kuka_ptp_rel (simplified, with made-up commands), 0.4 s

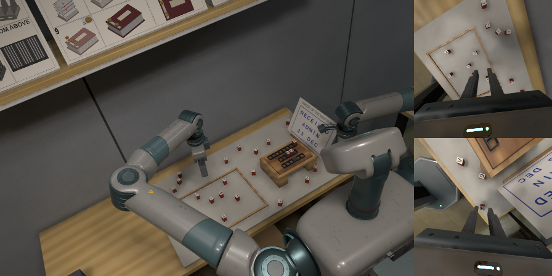R joints 80 66 -82 141 83 -94 28, 404 -316 888, 4 -5 -100, 73 -68 6, 28. L joints 107 34 -108 97 -77 81 133, 628 176 960, 0 0 -100, 96 -30 0, 27. Torso joints 650. Base. Camera -229 418 1968, 69 -23 -69, -46 -87 -17

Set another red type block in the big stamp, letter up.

R: PTP_REL {A1 -2.81, A2 -0.01, A3 -1.39, A4 -0.48, A5 -3.72, A6 1.68, A7 0.13}
L: PTP_REL {A1 0.00, A2 -0.06, A3 0.02, A4 -0.04, A5 0.02, A6 0.01, A7 0.02}
